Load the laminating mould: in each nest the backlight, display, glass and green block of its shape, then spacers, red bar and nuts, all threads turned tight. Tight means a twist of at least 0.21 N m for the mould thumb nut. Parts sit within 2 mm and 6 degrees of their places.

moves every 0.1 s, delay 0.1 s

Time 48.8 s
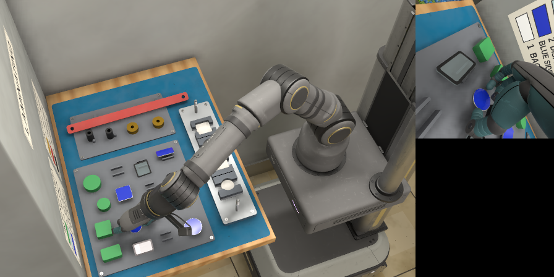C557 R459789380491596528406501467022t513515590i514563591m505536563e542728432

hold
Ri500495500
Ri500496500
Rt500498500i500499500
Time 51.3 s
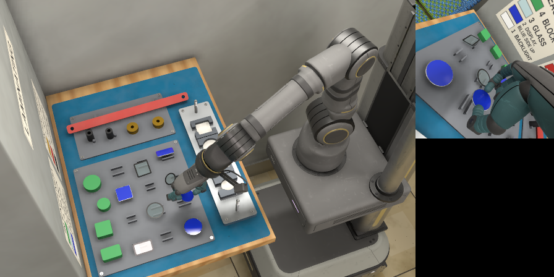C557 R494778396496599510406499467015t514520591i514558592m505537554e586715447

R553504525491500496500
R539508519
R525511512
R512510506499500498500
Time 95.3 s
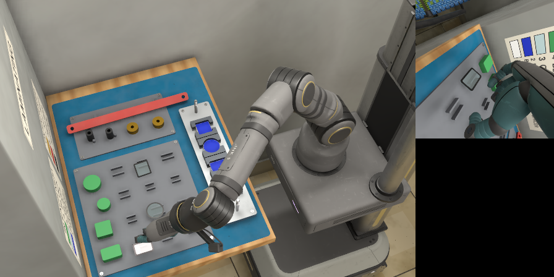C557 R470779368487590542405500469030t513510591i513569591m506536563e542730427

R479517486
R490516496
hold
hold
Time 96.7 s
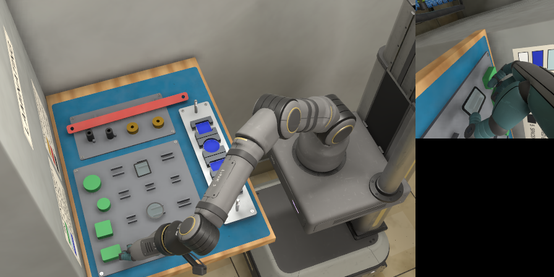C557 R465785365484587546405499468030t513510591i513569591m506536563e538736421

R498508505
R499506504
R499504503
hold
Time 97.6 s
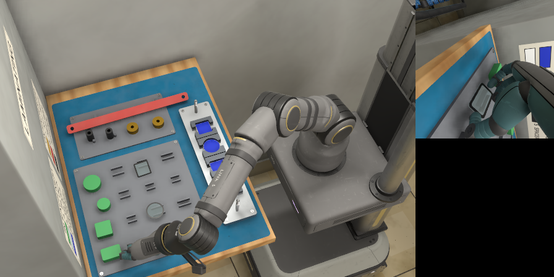C557 R465788367484587546405499469027t513511591i513567591m506536563e538736422

Rt500505500i500496500
Rt500501500i500499500
Rt500502500i500497499m500500498
Rm500500497
Rt500503499i500496499
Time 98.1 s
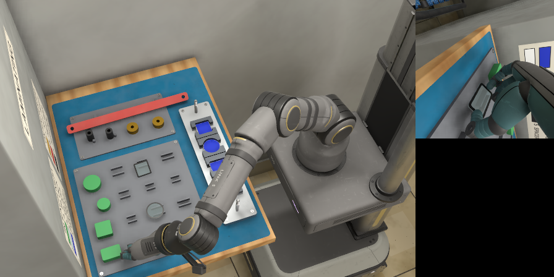C557 R465788366484587546405499469024t513514590i513565591m506536560e538736422

Rm500500497
Rm500500497
hold
R499500501m500500497
hold
R499497501
R500492500
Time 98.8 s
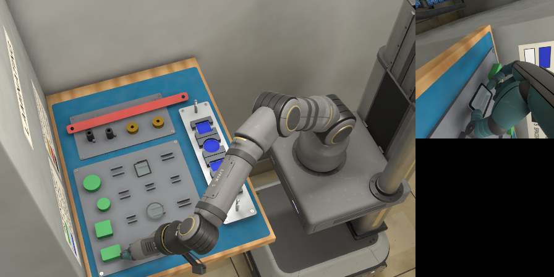C557 R465788367484587546405499468024t513514590i513565591m506536555e538736422

R502484502m500501499
R505474505
R513471516497500499500
R524477530492500497500
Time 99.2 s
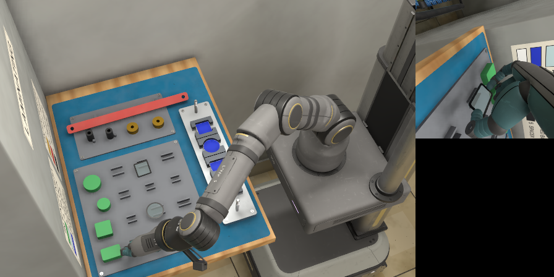C557 R466781368484588546405499469024t513514590i513565591m506537555e540733424

R534486543488499496500
R540493551486499495500
R543498554486500495500
R544500555486500494500
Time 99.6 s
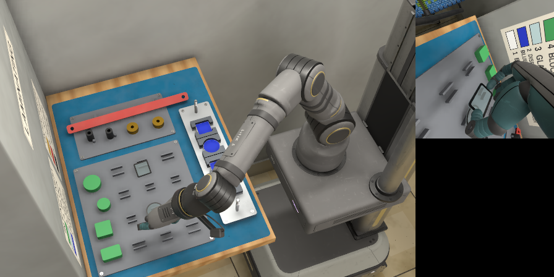C557 R478777382487594532406499467024t513514590i513565591m506537555e556719439

R545501555486500494500
R544501555486500494500
R543500555485500494500
R542499555485500494500
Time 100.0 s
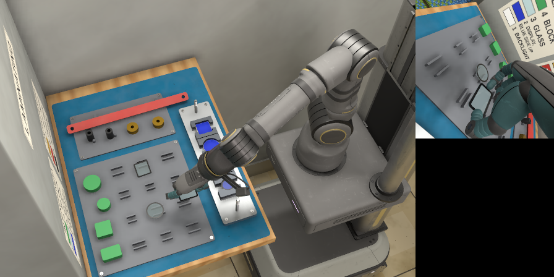C557 R493778400494598518406500467024t513514590i513565591m506537555e584715445

R540499551485500495500
R536501544486500495500
R528505534489500496500
R519509523
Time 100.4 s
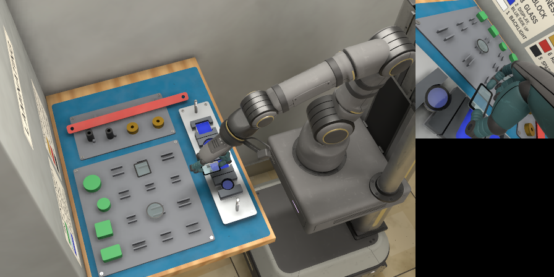C557 R505779415498600502406499467024t513514590i513565591m506537555e602719452

R511510513
hold
hold
hold
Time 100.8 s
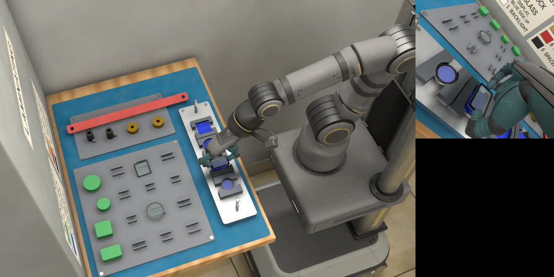C557 R508781418500600500406500467024t513514590i513565591m506537555e605720454

hold
hold
hold
R498501500
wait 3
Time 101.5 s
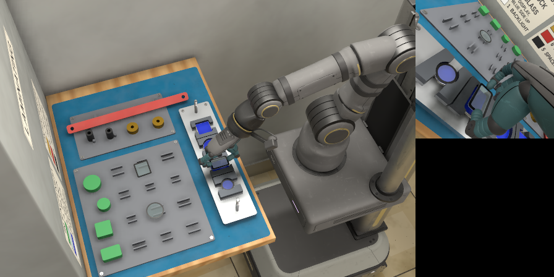C557 R508781418500600500406500467024t513514590i513565591m506537555e605720454

hold
R500502500500499500500
R500504501500498500500
R500506501
R500506501
R499506500
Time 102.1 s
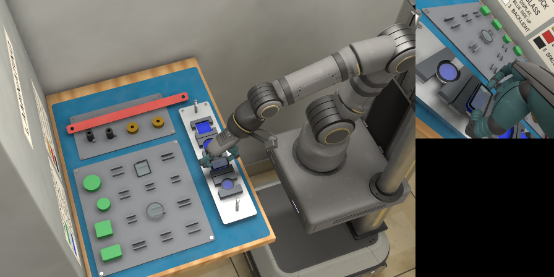C557 R508783418500600500406500466024t513514590i513565591m506537555e604720454

R499505500
hold
hold
hold
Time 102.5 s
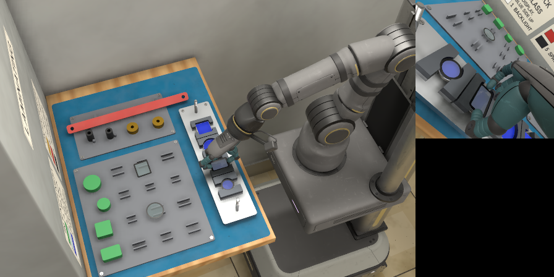C557 R508784418500600500406500466024t513514590i513565591m506537555e604720454

Rt500502500i501496499
Rt500501500i500499500
Rt500499500i500501500
Rt499499500i500502500
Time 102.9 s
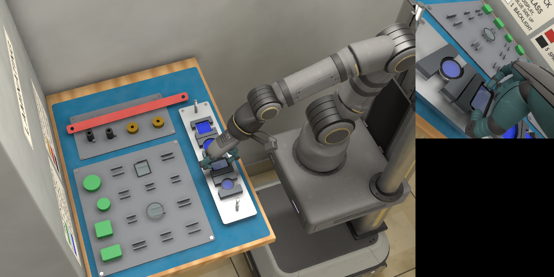C557 R508784418500600500406500466024t513514591i513565591m506537555e604720454

Rt499498500i500503500
Rt499498500m500500502
Rt500498500m500499505
Rm500500505
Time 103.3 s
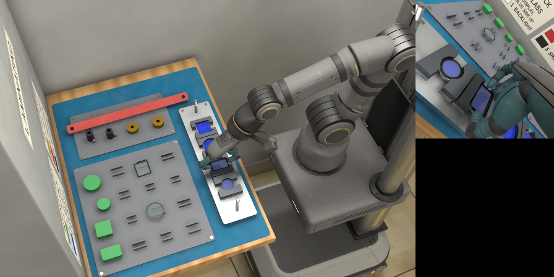C557 R508784418500600500406500466028t512512590i513568591m506537556e604720454

Rm500500505
Rt500499500
Rm500500502
hold
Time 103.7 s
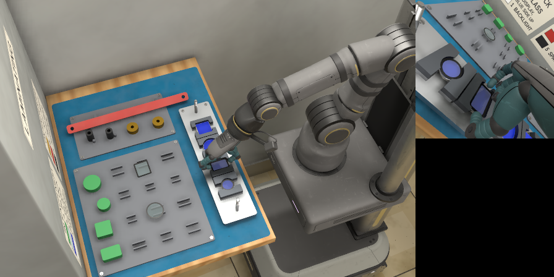C557 R508784418500600500406500466029t513511591i513568591m506537562e604720454

R499498500
R499494500m500500501
R497488498
R487485491
R475485482
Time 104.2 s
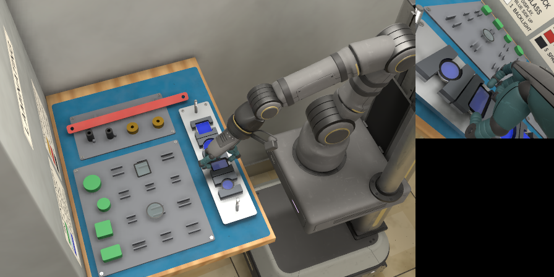C557 R508782418500600500406500466029t513510591i513568591m506537562e604719454

R463489473
R454494466
R450498462500501500500
R448500461
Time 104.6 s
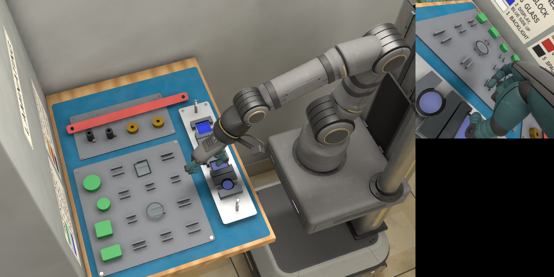C557 R496779409500600500406500466029t513510591i513568591m506537562e588715449

R447500460
R448501461
R452504464
R458509469
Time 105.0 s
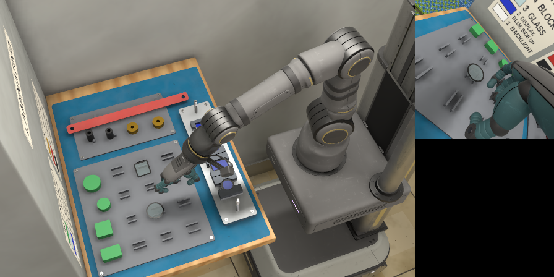C557 R479779396501600501406501466029t513510591i513568591m506537563e567715445

R471513478
R484515488
R494511495
hold
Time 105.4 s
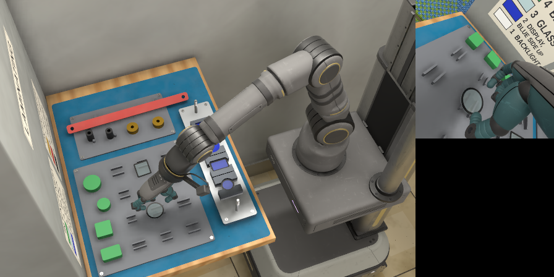C557 R470783389500600500406500466029t513510591i513568591m506537563e558718442

hold
hold
hold
R499503501
R499507501
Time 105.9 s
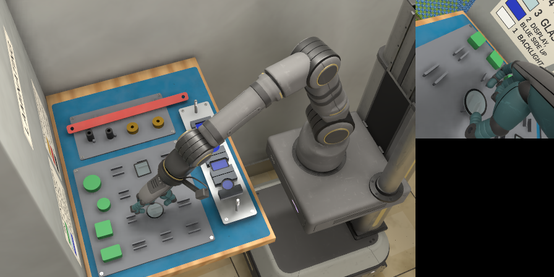C557 R470784389500600500406500466029t513510591i513568591m506537563e557718442

R499510501
R499510501
R499508501
R499505501
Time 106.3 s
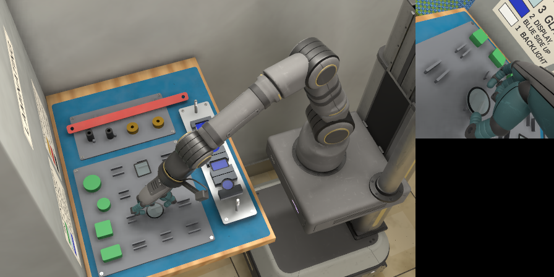C557 R470787389500600500406500466029t513510591i513568591m506537563e557718442

hold
hold
hold
Rt501505500i500495500
hold
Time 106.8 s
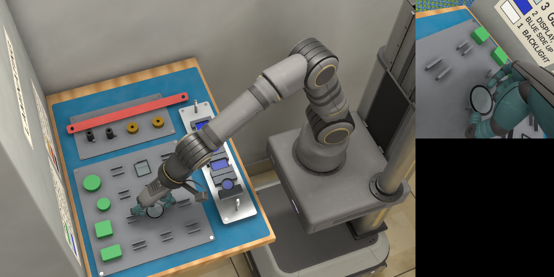C557 R470788389500600500406500466029t513511591i513568591m506537563e556718442

Ri501495500
Ri500499500
Rt499500500i500498500m500500499
Rt499502500i500496499m500500497
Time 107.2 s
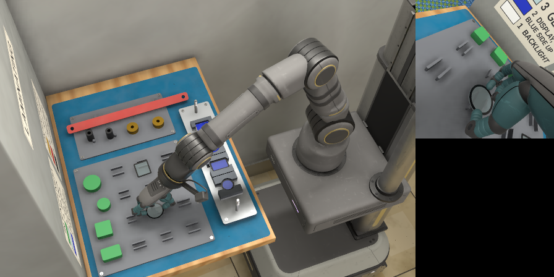C557 R470788389500600500406500466023t514514591i514564592m506537562e556718442

hold
Rt501504499i501496499m500500497
Rt501504499i500496499m500500497
hold
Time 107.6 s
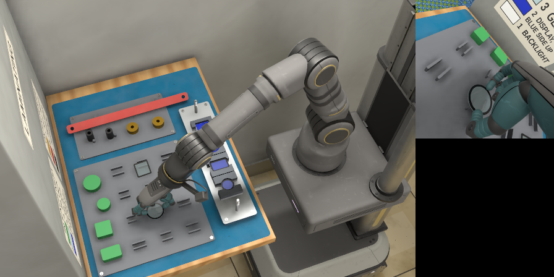C557 R470787389500600500406500466022t513514591i514562591m506537559e556718442

Rm500500497
hold
hold
R500496500m500500498
R500490501
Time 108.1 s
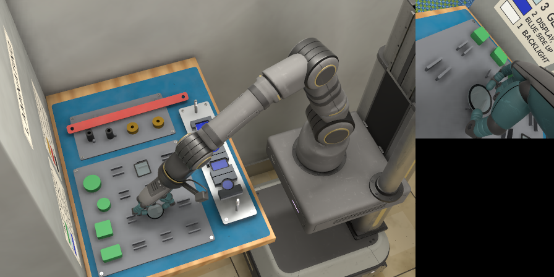C557 R470787389500600500406500466022t513515591i514563591m506537556e557718442

R502479503
R505472508499501500500
R516474521
R527482535
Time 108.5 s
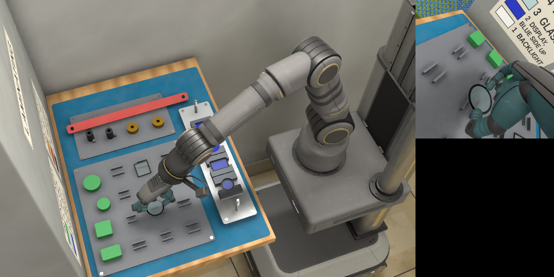C557 R471781390500600500406500467022t514515591i514563591m506537554e561717443

R535491546
R539496550
R540499551
R540500551
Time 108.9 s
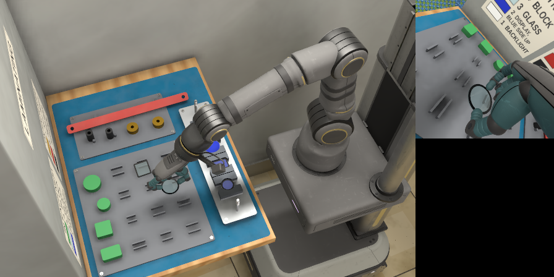C557 R482778404500600499406499467022t514515591i514563591m506537554e579714447

R540500552
R539501551
R537503548
R533505542
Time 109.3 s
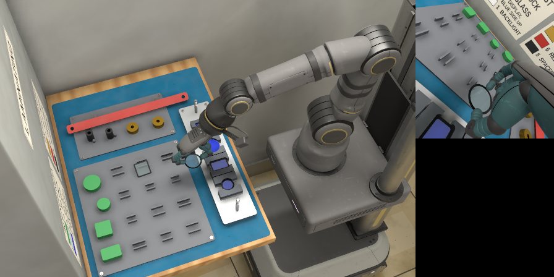C557 R495778421499600499405499467022t514515591i514563591m506537554e596717450

R524509530
R514511519
R506509509
R502505504
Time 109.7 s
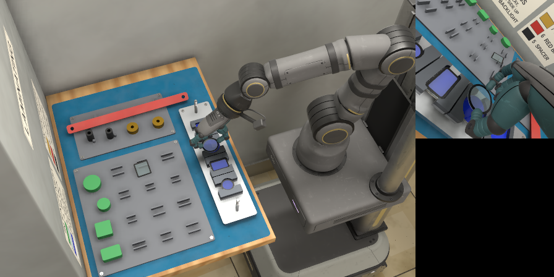C557 R503781431500600499406499467022t514515591i514563591m506537554e603719452

hold
hold
hold
R499502502
R498504503
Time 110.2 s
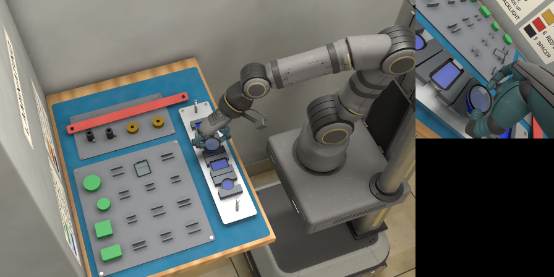C557 R503781432500600500406500467022t514515591i514563591m506537554e603719452

R498506503
R498507502
R499506501
R500505500
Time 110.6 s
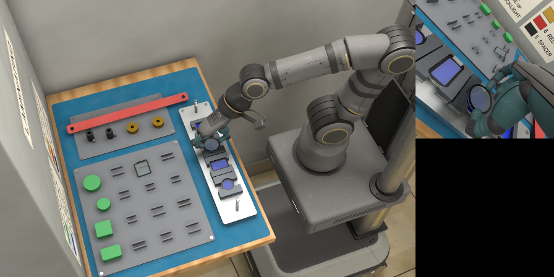C557 R503783432500600499406500467022t514515591i514563591m506537554e602719452

R500503500
R499502500
hold
hold
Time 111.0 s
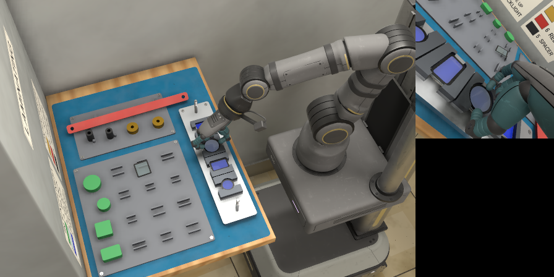C557 R503784432500600500406500467022t514515591i514563591m506537554e602719452

hold
Rt500502499i500497499
Rt500501500i500499500
Rt500499500i500501500
Rt500498500
Rt499497500i500502500
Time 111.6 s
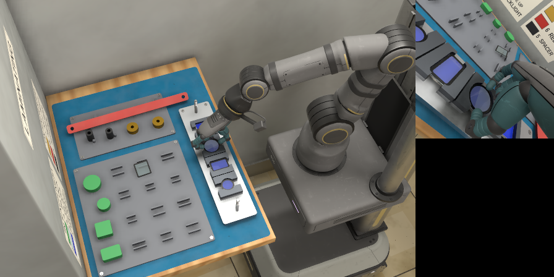C557 R503784432500600499406500467023t514515591i514563591m506537554e602719452

Rt499497500i500504500m500500501
Rm500499504
Rt500499500
Rm500500503
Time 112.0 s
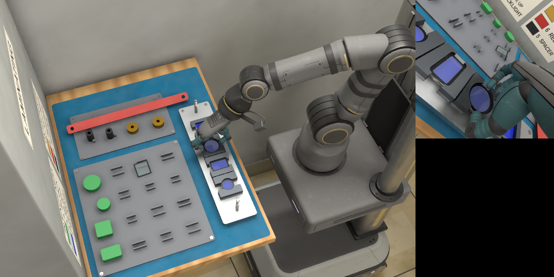C557 R503784432500600500406500467027t513511591i513567591m506536556e602719452

hold
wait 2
R500498500
R499494500
R497489499501500500500
